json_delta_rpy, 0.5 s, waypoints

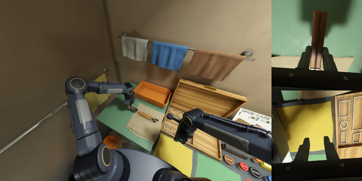R 290 -165 167, 0 1 -100, 96 -30 0, 30. L 493 195 61, 0 0 -100, 97 -26 0, 24. Base. Head 15 45. Camera 51 22 736, 68 18 -71, 26 -97 0

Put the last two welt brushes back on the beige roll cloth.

{"right": {"position": {"x": 0.0, "y": -0.5, "z": -0.1}}, "left": {"position": {"x": -25.7, "y": -124.2, "z": 3.6}, "rotation": {"roll": 0.2, "pitch": 0.1, "yaw": 0.0}, "grip": 0.19}, "base": {"forward": -0.2, "left": 0.0, "turn_left": 0.0}, "head": {"pan": 0.2, "tilt": 0.0}}
